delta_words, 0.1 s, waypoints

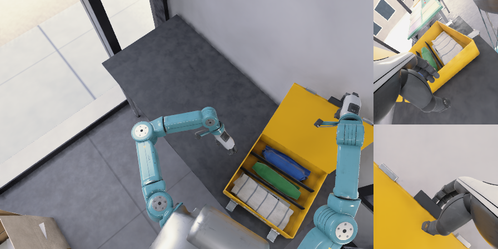R 535 880 428, 21 91 35, 47 -41 78, 44, tips 15 17 124, 21 77 125, 4 76 126. L 126 1175 370, 0 100 1, -80 0 60, 50, tips 15 -14 124, 21 -79 125, 4 -79 125. Base. Camera 1339, -4 92 39, 100 4 0

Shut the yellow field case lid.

R down 4 tipaway 0t500500500i500501500m500500500 L right 0 close 1t500499500i500500500m500500500 B500500500
